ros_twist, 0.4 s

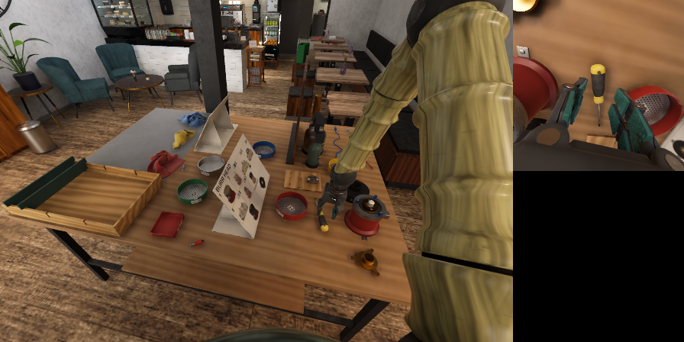R 616 -475 102, 11 -3 -99, 56 83 4, 48. Base. Head -16 40. Camera 133 -23 818, 74 -21 -64, -27 -96 0

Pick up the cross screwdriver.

twist: {linear: {x: -0.001, y: 0.000, z: 0.002}, angular: {x: 0.20, y: -0.23, z: -1.73}}
gripper: {position: 0.048}
cmd_vel: {linear: {x: 0.000, y: 0.000}, angular: {z: 0.000}}
head: {pan: 0.00, tilt: 0.00}
